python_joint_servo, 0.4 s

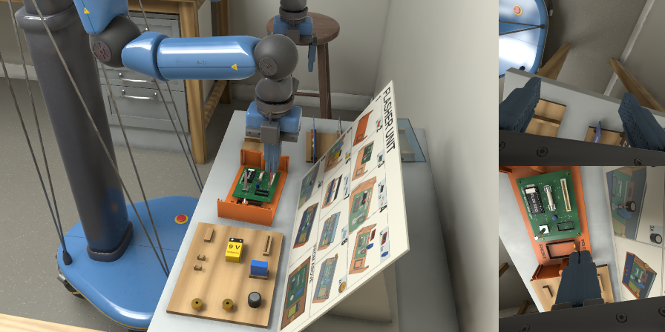R joints 12 4 97 0 -101 81, 455 -298 115, 0 -1 -100, 100 -5 0, 0. L joints -15 3 99 0 -103 -67, 443 118 119, -1 0 -100, 99 13 0, 94. Torso joints 807. Base. Camera 542 -1037 695, -14 77 -62, 98 18 0
right.servo_j([0.213, 0.074, 1.693, -0.006, -1.762, 1.406])
right.gripper.move(0.000)
left.servo_j([-0.265, 0.061, 1.723, -0.002, -1.789, -1.176])
left.gripper.move(0.094)
torso.move(0.807)
base.move(0.000, 0.000, 0.000)

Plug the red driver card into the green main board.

right.servo_j([0.046, 0.034, 1.710, 0.004, -1.744, 1.599])
